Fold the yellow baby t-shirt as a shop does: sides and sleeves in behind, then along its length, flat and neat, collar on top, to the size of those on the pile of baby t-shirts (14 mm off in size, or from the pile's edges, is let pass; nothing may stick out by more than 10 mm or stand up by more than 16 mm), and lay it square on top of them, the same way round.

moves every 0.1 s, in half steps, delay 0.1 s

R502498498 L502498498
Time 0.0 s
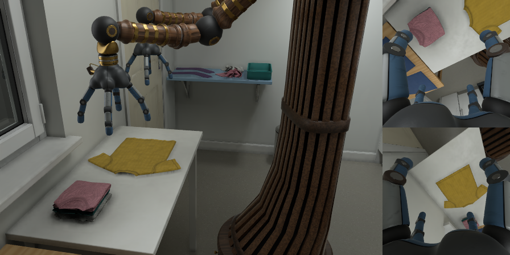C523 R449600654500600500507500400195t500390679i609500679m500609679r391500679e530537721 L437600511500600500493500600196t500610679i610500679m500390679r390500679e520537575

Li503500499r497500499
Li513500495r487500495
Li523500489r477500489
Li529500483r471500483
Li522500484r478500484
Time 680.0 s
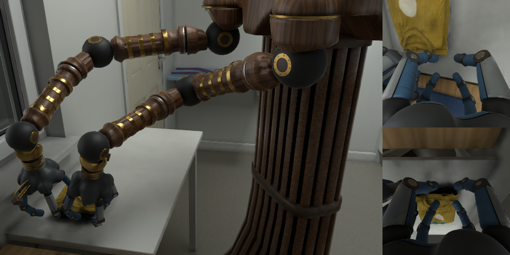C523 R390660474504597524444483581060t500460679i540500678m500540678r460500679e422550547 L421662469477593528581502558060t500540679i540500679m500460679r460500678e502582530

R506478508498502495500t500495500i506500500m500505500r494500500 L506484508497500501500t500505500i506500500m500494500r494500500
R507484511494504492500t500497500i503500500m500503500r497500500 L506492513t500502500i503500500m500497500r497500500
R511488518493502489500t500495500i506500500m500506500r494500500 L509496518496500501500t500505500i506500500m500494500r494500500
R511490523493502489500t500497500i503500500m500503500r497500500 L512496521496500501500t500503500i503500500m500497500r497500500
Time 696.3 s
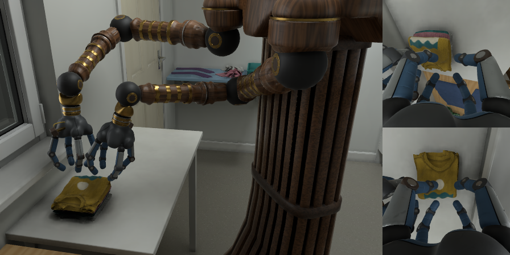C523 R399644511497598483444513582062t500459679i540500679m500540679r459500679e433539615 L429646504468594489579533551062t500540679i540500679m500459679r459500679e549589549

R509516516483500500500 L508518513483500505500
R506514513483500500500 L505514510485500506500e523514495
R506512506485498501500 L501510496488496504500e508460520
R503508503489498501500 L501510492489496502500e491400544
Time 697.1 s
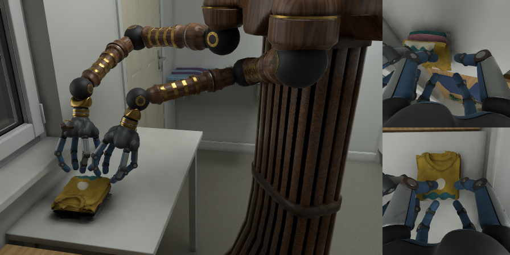C523 R400650515496593463444528578062t500459679i540500679m500540679r459500679e443550631 L430652508463588472577547543062t500540679i540500679m500459679r459500679e555571557

R502520494 L502518494e490498499
R500520494 L502518494e487494500
R502518494 L502516494e490500499
R502516494 L502516494e491508497
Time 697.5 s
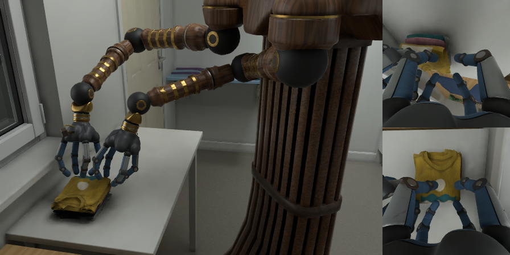C523 R400654514496593463444528578062t500459679i540500679m500540679r459500679e442553630 L430656508463588471577547543062t500540679i540500679m500459679r459500679e553569557

R503514492 L501516492e493514495
R501516492 L501516492e493514495
R500514494 L502514494e493512495
R502516494 L501516496e495512496
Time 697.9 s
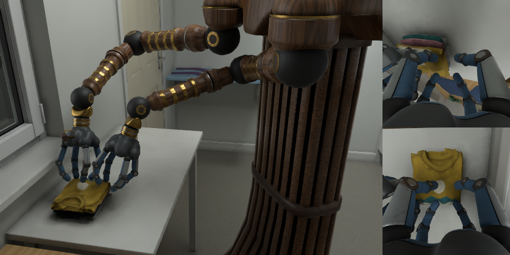C523 R400658513496593463444528578062t500459679i540500679m500540679r459500679e442556629 L429660506463588471577547543062t500540679i540500679m500459679r459500679e552571556

R503516497 L503518499e495512496
R503518499 L503520499e493512495
R503518499 L503520499e493510495
R503518499 L503520497e493512495
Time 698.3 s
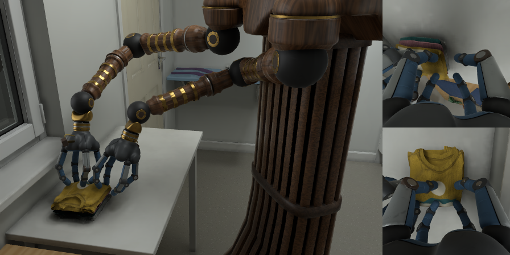C523 R400662513496593463444528578062t500459679i540500679m500540679r459500679e441558628 L429664506463588471577547543062t500540679i540500679m500459679r459500679e552573556

R503518499 L503518499e495512496
R503516499 L503514499e495510496
R503510499r500501500 L503510499i501501500e495508496
R503506499m500502501 L503508499e494504498
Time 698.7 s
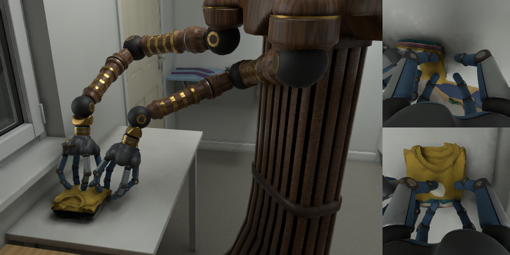C523 R400666513496593463444528578061t500459679i540500679m500539678r460499679e441561627 L429668506463588471577547543062t500540679i540499679m500459679r459500679e552575555

hold
Rm499503501r499501501
hold
Li502502501
Rm499504501r498502501
Li502503501
hold
